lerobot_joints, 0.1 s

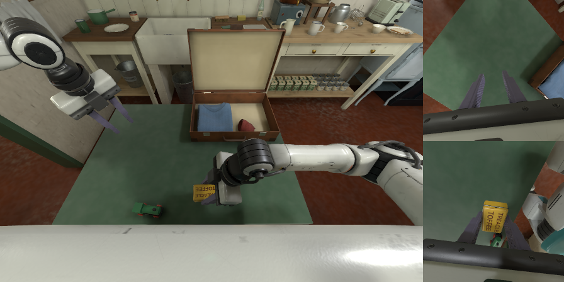R joints 56 31 -84 129 -120 75 1, 272 20 74, -2 41 -91, -100 -5 0, 52. L joints 120 61 -121 112 94 -74 97, 463 303 201, 18 0 -98, 75 -65 14, 45. Torso joints 402. Base. Head 0 55. Camera 142 0 560, 57 0 -82, 0 -100 0
{"right_j1.pos": 56.3, "right_j2.pos": 31.0, "right_j3.pos": -83.6, "right_j4.pos": 129.0, "right_j5.pos": -120.3, "right_j6.pos": 74.7, "right_j7.pos": 1.0, "right_grip.pos": 40, "left_j1.pos": 119.9, "left_j2.pos": 61.1, "left_j3.pos": -121.1, "left_j4.pos": 112.0, "left_j5.pos": 93.9, "left_j6.pos": -73.9, "left_j7.pos": 97.3, "left_grip.pos": 35, "t1.pos": 401.8, "forward.pos": 0.0, "left.pos": 0.0, "turn_left.pos": 0.0, "pan.pos": 0.0, "tilt.pos": 55.0}

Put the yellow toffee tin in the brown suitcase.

{"right_j1.pos": 56.8, "right_j2.pos": 33.9, "right_j3.pos": -81.2, "right_j4.pos": 130.9, "right_j5.pos": -119.8, "right_j6.pos": 75.6, "right_j7.pos": 4.9, "right_grip.pos": 38, "left_j1.pos": 119.9, "left_j2.pos": 61.2, "left_j3.pos": -121.1, "left_j4.pos": 112.0, "left_j5.pos": 93.9, "left_j6.pos": -73.9, "left_j7.pos": 97.3, "left_grip.pos": 35, "t1.pos": 401.8, "forward.pos": 0.0, "left.pos": 0.0, "turn_left.pos": 0.0, "pan.pos": 0.0, "tilt.pos": 55.0}
